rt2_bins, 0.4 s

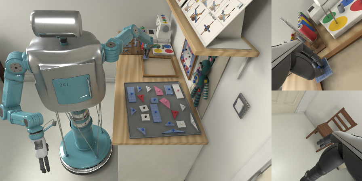R 422 -185 47, 0 0 -100, 100 0 0, 96, tips 15 -12 123, 21 106 124, 4 106 125. L -384 670 57, 0 0 -100, 99 -16 0, 6, tips 15 -34 124, 24 -53 125, 6 -58 125. Base. Camera 1007 38 986, -69 28 -67, 32 95 6

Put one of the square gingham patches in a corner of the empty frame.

0 128 128 128 128 128 128 0 128 128 128 128 128 128 128 128 128 127 129 115 128 128 124 255 128 128 128 128 128 128 128 128 128 128 128 128
